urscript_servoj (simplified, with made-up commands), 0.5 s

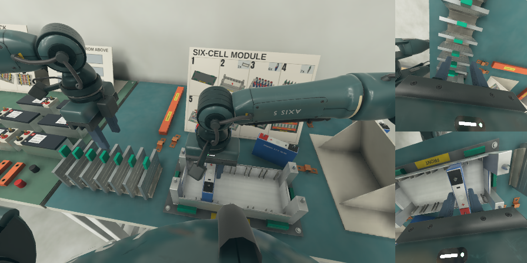R joints 94 12 -100 107 -90 80 95, 352 21 95, 1 -1 -100, 0 100 -1, 33. L joints 123 67 -119 124 -78 85 -36, 363 277 175, 0 0 -100, 100 1 0, 45. Torso joints 403. Base. Head 10 46. Camera 108 14 493, 69 12 -72, 17 -99 0
right: servoj([1.6365, 0.2056, -1.7500, 1.8744, -1.5677, 1.4027, 1.6585])
right: rq_move(179)
left: servoj([2.1508, 1.1652, -2.0725, 2.1729, -1.3690, 1.4809, -0.6207])
left: rq_move(152)
set_torso([0.403])
set_base([0.000, 0.000, 0.0000])
set_head([0.1669, 0.7988])

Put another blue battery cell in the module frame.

right: servoj([1.7251, 0.4004, -1.6975, 2.0405, -1.4818, 1.4567, 1.6217])
left: servoj([2.0074, 0.7363, -2.0299, 1.9231, -1.3191, 1.3207, -0.4818])
set_torso([0.402])
set_base([0.000, 0.000, -0.0001])
